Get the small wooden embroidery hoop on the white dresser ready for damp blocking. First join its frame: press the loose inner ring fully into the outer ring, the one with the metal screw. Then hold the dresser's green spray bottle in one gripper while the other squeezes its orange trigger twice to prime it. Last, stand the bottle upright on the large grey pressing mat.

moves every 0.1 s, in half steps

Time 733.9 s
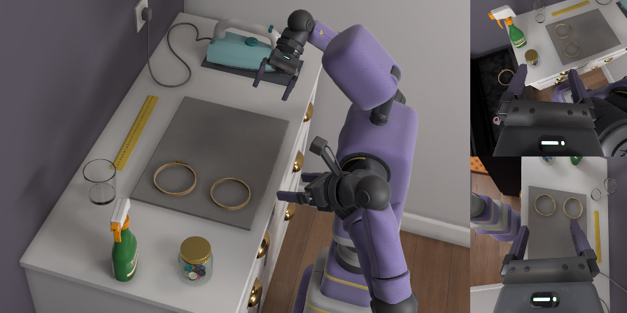C545 R540769576463565433408466518068e598774622 L546747480433553552566511574068e594767427

R503500500500500500460 L503500500
R496508496499504499460
R485524487496510496460
R472544477493516493467 L501498499
R459562470489524489500
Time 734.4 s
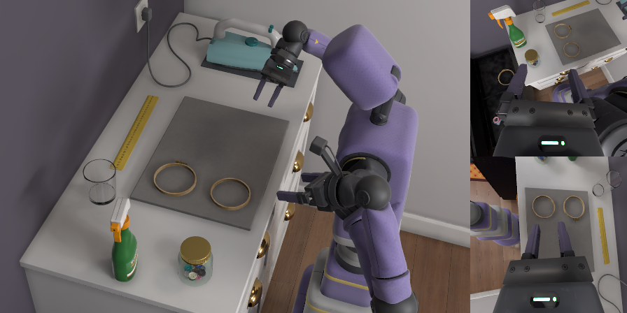C545 R536774573461564434408470525029e597776621 L546747480433553552566511575068e594767427

R451574464487528487500
R448578461487530484500
R448578461487532484500
R448580461487532487500
R450580463487532487500
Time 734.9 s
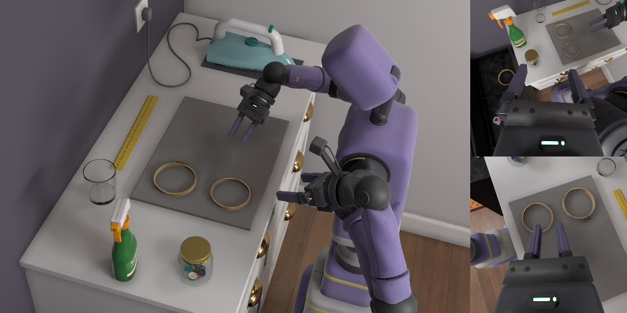C545 R521796563452562438416488553024e590788614 L546747480433553552566511575068e594767427

R455578465486532486500
R461578471489526489500
R466580474494516494500
R478568480497508497500
R489548489
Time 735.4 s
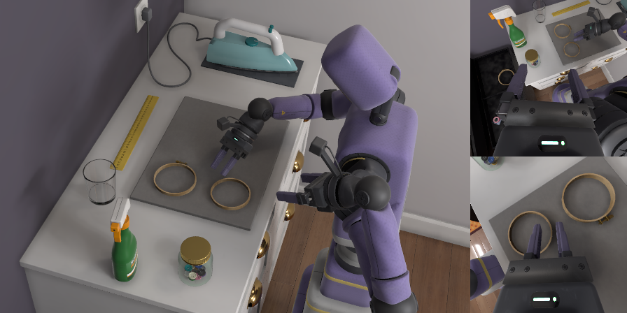C545 R510818554447562443427500568024e586799604 L546747480433553552566511575068e594767427

R497528497
R500512500
hold
hold
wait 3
R504498501
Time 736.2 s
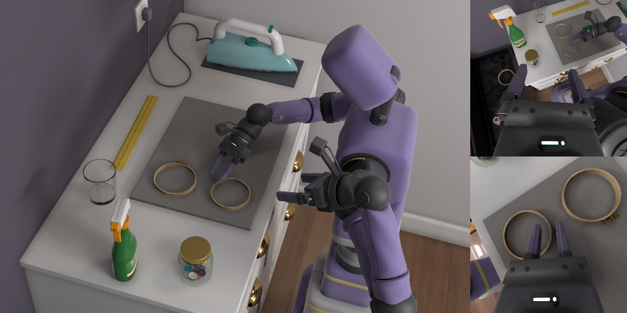C545 R510821554446562443427500568024e586801603 L546747480433553552566511575068e594767427

R506498503
R504498501
hold
hold
R501512501
R501526501
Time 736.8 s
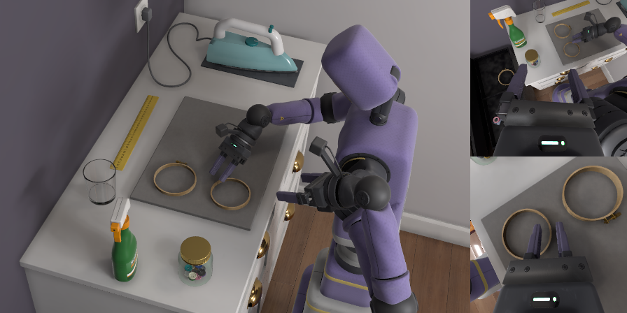C545 R510823554447562443427500568024e587801603 L546747480433553552566511575068e594767427

R501530501
R501526501
R501514501501500499500
R503504500
hold
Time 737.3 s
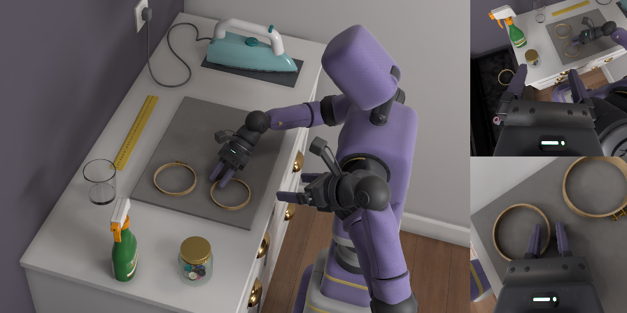C545 R510828554447563443427500568024e587802602 L546747480433553552566511575068e594767427

R503498500500500500476
R501498501
hold
hold
hold
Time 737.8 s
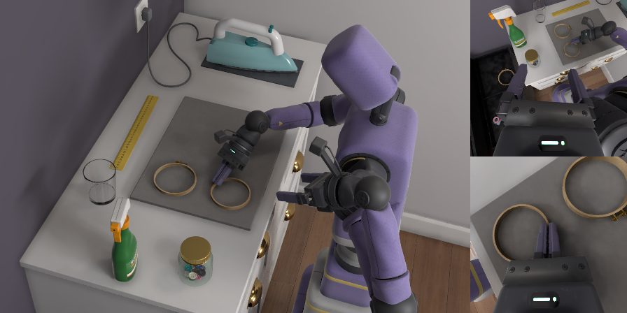C545 R510827554447563443427500568002e587802602 L546747480433553552566511575068e594767427

hold
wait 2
R503482500
R499464501
R480456508500500503500
R456458515501500504500
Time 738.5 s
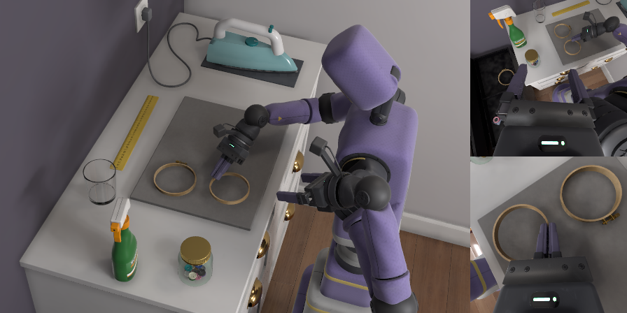C545 R508821555447563443427500568002e585800602 L546747480433553552566511575068e594767427

R435474522504500504500
R419490526504500507500
R413498528504502507500
R412498530507502507500
R418498530507502507500
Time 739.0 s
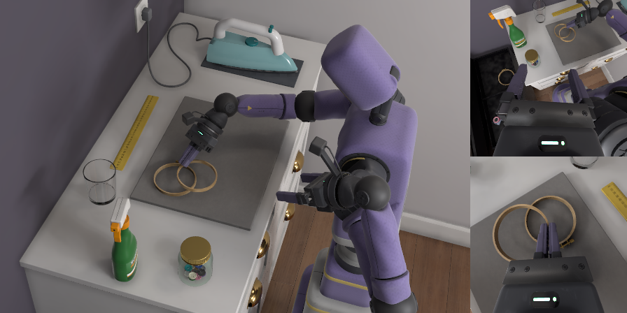C545 R486818561444562445427494568002e568794595 L546747480433553552566511575068e594767427

R428500526504502507500
R450506518
R474510511503500503500
R491508506
hold
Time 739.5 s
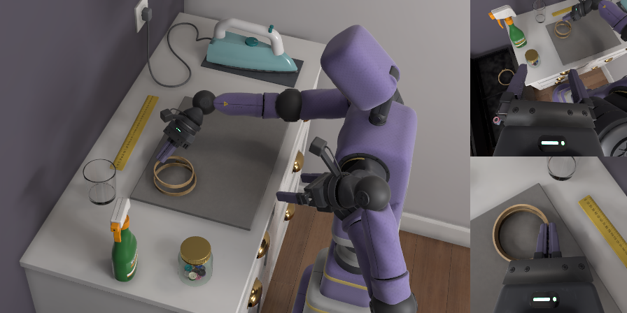C545 R473820565442561447427490568002e557786587 L546747480433553552566511575068e594767427

hold
R504498501
hold
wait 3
R506498500
R507498502
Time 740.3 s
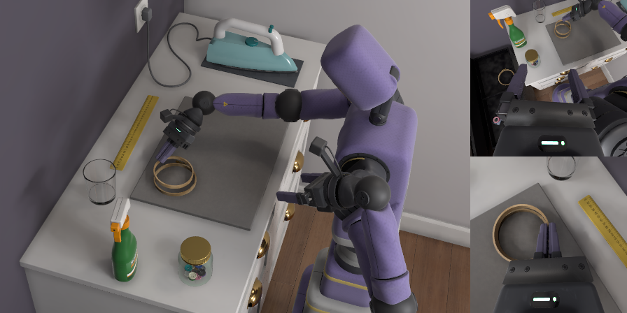C545 R473820565442562447427489568002e557786587 L546747480433553552566511575068e594767427

hold
R506498500
hold
hold
R504504499501502499500
R504510499
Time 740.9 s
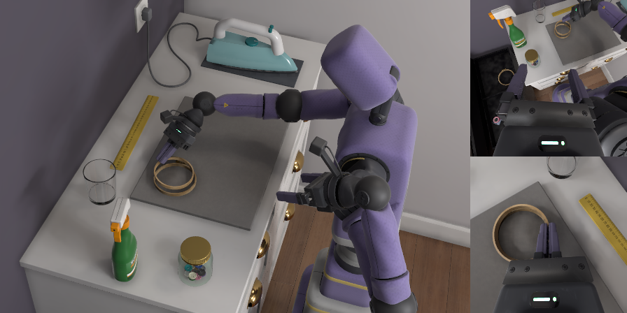C545 R473821565442562448428489568002e557787587 L546747480433553552566511575068e594767427

R506510500503502500500
R506510500
R509506497
R513500493499500499500
R511502495496500496500
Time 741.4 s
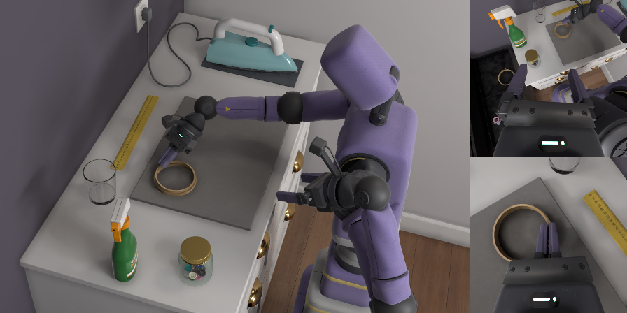C545 R474823564442563449428490569002e558789587 L546747480433553552566511574068e594767427

R509506497493500493500
R504508499490500490500
R504508499490500490511
R506504500
hold
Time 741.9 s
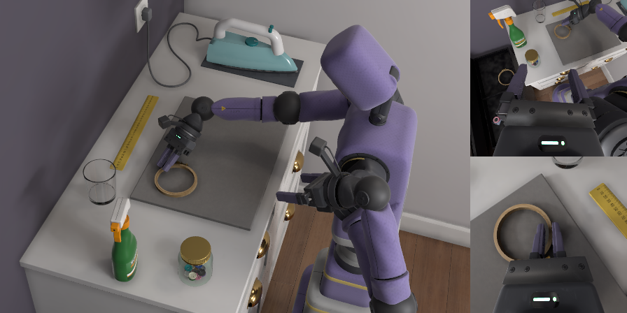C545 R475826564446563445428499569013e556786584 L546747480433553552566510575068e594767427

hold
hold
R506486500
R507476496499500501540
R512480480499500501540
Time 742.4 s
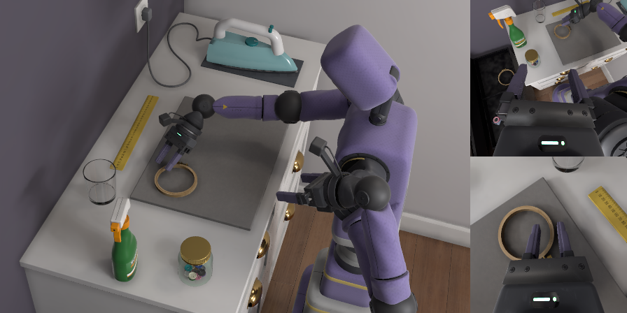C545 R475823563446563444428499569034e557787586 L546747480433553552566511574068e594767427

R517488463500500500540
R520494455499500499527
R520498452497498500500
R517500463
R512498478499500501500
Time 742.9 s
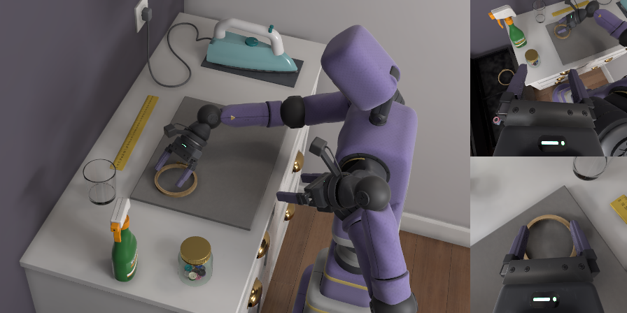C545 R479822552446563444428500569068e560792587 L546747480433553552566510575068e594767427

R507498490
R506498497
hold
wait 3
R501498501
hold
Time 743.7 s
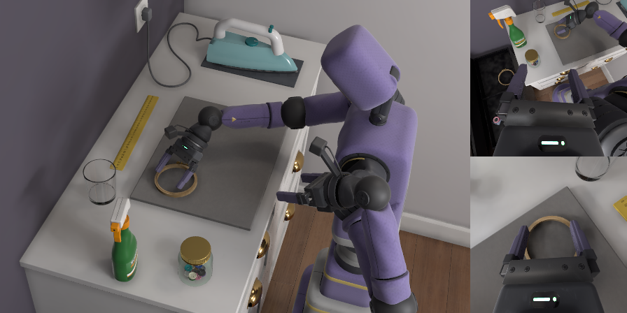C545 R479822551446562444428500569068e561792587 L546747480433553552566511575068e594767427

hold
hold
R503504500
R501512501
R501514501
R503512500
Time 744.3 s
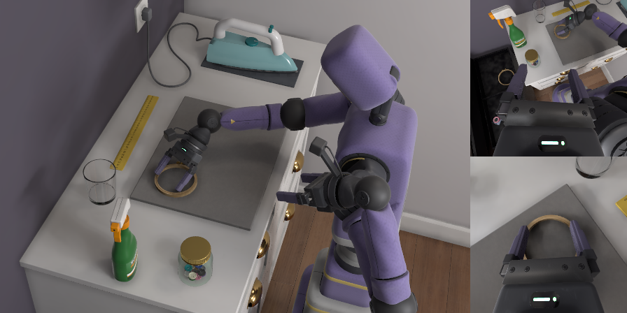C545 R479825551446562444428500569068e561793586 L546747480433553552566511575068e594767427

R503512500
R504514501
R504516501
R504518501
R504520501
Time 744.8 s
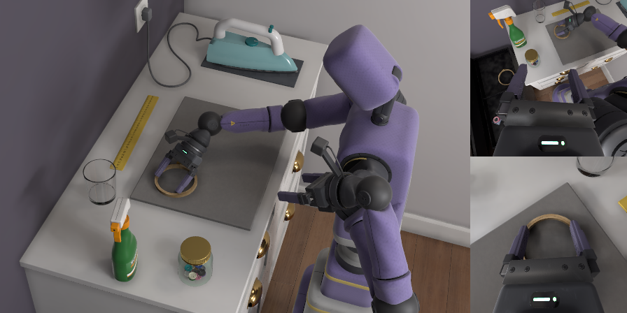C545 R479826551445561443428500569068e560793584 L546747480433553552566511575068e594767427

R504522501
hold
hold
R503514500
R503506500503500494500
R503496500
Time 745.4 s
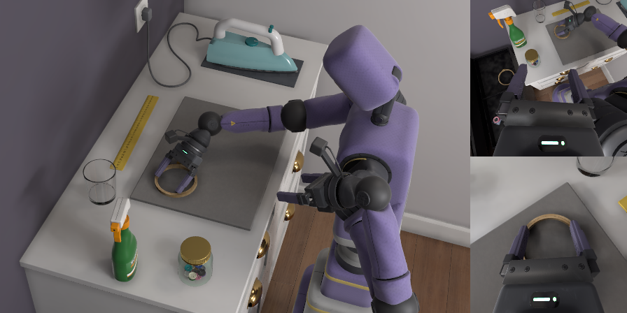C545 R479826551445561443428500569068e560793585 L546747480433553552566511575068e593767427

R503486500
R504478501
R506474503
R506482500
hold
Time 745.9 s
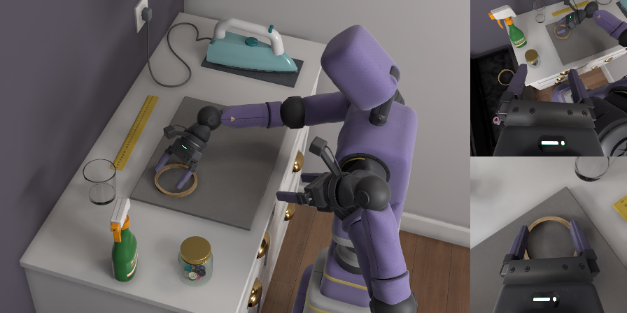C545 R479822551446563443428500569068e560792586 L546747480433553552566511574068e594767427

hold
hold
Le511498500
Le537488506
Le552482511
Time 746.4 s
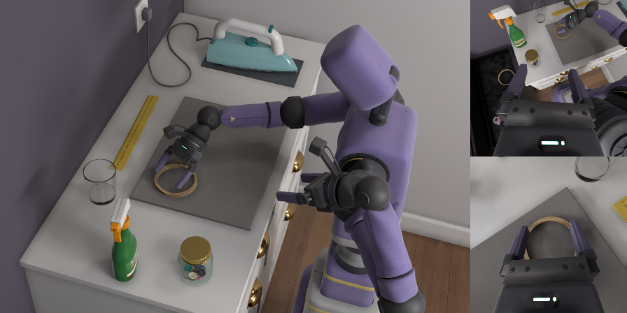C545 R479822551446563443428500569068e560792586 L546747480433553552566510574068e597766428

Le556480512
Le556478518
R501494501 L494500500500500500478e534478512
R501484501e496500496 L477504497e500486500
R504474501e499498501 L456510492e476488490
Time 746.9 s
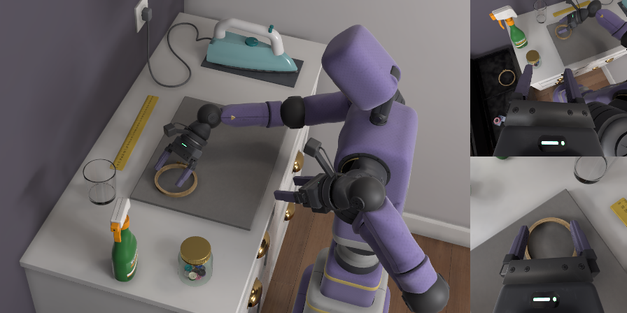C545 R479820551446563443428500569068e560792586 L542748479433553552566510574046e607761431

R507464504 L432514488
R513454510499496501500 L417518486
R521454519493492504500 L410520485
R531456526489488505500 L408522486
R538462533486484505500 L407526487
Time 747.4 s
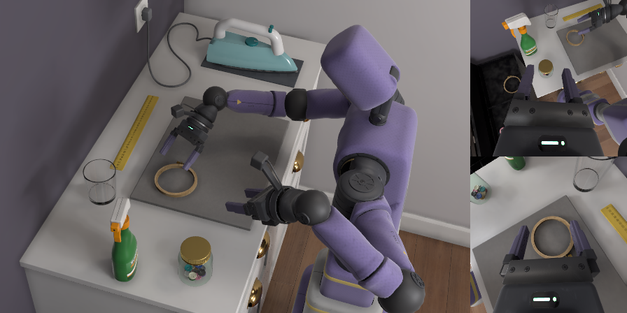C545 R484809555449558437423502564068e563790592 L517754475434553553566510574046e594755427

R542468537484482504500 L410532490500498503500
R545468540486482505500 L412538493501498504500
R546468539486482505500 L418542499507496507500
R546468539483482505500 L426544505515492516500
R545470540483482505500 L436548509522490523500
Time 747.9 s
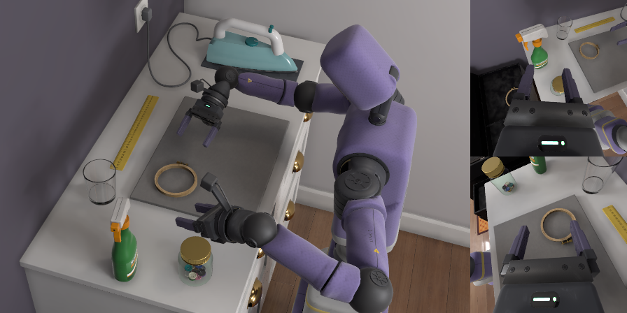C545 R495800566458545422414506550068e570790601 L494765474428543554563509577046e580754426

R546470542486482505500 L445552512524490524500
R545468540486482505500 L450554515524490524500
R543468539486482505500 L455556516525490523500
R543470539486484505500 L459560518525490523500
R543470539486484505500 L457562516525490523500
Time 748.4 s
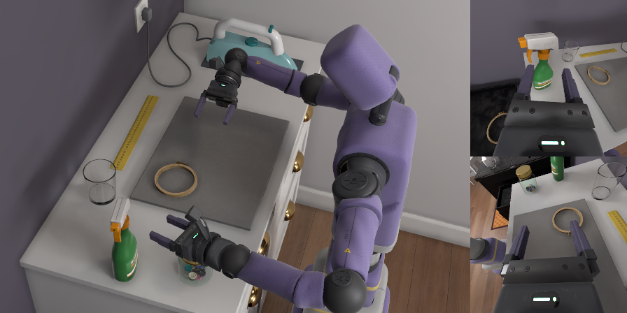C545 R505792576467534412407507537068e574789606 L481779478417516554555504583046e569758427

R542472537486484505500 L457562516521490522500
R536476532487486504500 L459564521514494514500
R529480524490488504500 L463558522507498507500
R521486516493492504500 L474542519
R515490510496496501500 L486526514
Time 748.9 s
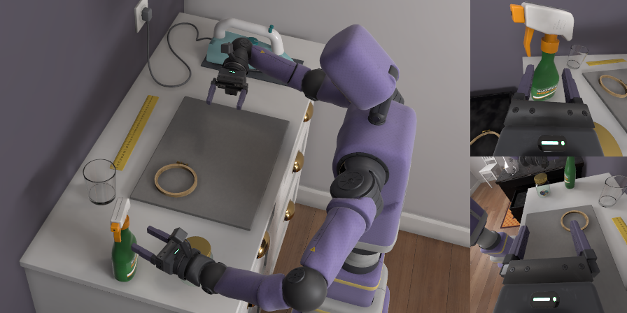C545 R513787584477524406403506525068e576786609 L470796483414500551551501586046e553766434

R510496504497498500500 L494512508
R506498500
hold
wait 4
R504500499 L504496501
hold
